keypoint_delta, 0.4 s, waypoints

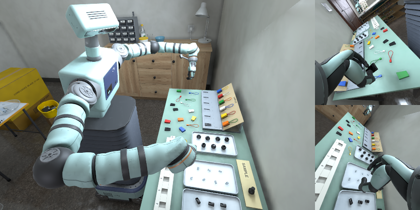R 76 525 326, 1 100 0, 60 -1 80, 15, tips 14 20 91, 14 59 91, 5 36 62. L 194 571 1017, -18 98 -4, -16 1 99, 5, tips 15 -26 91, 15 -50 92, 5 -37 57. Base. Camera 688, -4 62 79, 100 6 0

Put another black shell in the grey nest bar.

R501500500497501497502501505t500499500m500500500 L501501500500499496499500505t500497499i500502499m500500500 B517567380
